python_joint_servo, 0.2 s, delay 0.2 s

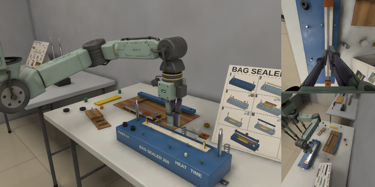R joints -7 103 84 94 -103 -94 1, 621 -351 114, 0 0 -100, 100 0 0, 5. Torso joints 603. Base. Camera 83 -788 462, 64 70 -33, 73 -68 -4
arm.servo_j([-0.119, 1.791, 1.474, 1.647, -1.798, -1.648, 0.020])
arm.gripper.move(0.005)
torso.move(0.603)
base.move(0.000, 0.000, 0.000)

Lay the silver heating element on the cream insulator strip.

arm.servo_j([-0.121, 1.778, 1.483, 1.651, -1.784, -1.639, 0.020])
arm.gripper.move(0.000)
